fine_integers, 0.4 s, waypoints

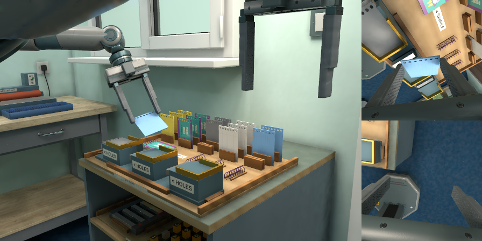R 529 -232 290, 0 0 -100, 0 -100 0, 128. L 611 264 161, 6 -49 -87, 92 -31 24, 74. Base. Camera 42 -500 360, 67 71 -23, 72 -69 -3
52858,-23243,28998,31412,-3,-21,12800,61097,26446,16135,22110,14931,-3209,7351,0,0,0

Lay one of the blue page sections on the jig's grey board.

52866,-23246,28985,31413,-5,-28,12800,56749,36923,11629,18031,17452,-6913,7141,1,-5,4
